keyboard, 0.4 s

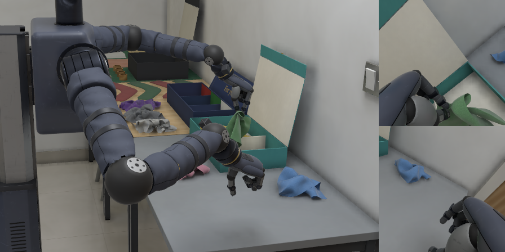R 160 628 1413, -1 96 27, 94 -8 34, 29, tips 15 16 125, 15 77 126, 6 43 74, -10 40 66, -21 39 59. L 195 572 1950, 0 100 0, -98 0 -19, 0, tips 13 -38 125, 18 -50 125, 6 -45 63, -10 -43 56, -22 -42 51. Base. Camera 1556, 1 31 95, 100 -2 0

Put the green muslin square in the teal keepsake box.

R> x1 L> d5 f52 w2 j1
